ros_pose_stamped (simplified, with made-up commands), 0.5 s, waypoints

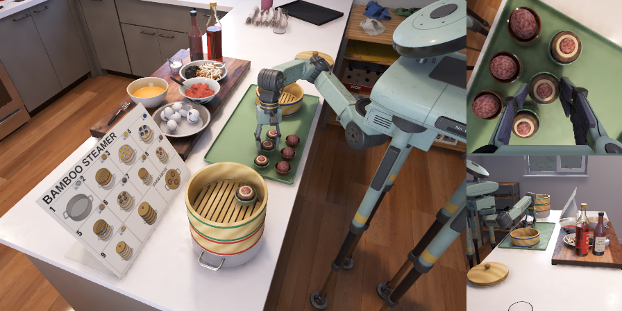R 496 224 42, -15 14 -98, 67 74 0, 57. Base. Camera 11 974 809, 48 -55 -68, -75 -66 0
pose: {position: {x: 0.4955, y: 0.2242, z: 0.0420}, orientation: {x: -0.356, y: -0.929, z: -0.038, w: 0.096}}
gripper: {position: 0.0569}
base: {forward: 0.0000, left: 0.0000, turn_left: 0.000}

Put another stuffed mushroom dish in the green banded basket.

pose: {position: {x: 0.4325, y: 0.3592, z: 0.1632}, orientation: {x: -0.356, y: -0.929, z: -0.037, w: 0.096}}
gripper: {position: 0.0497}
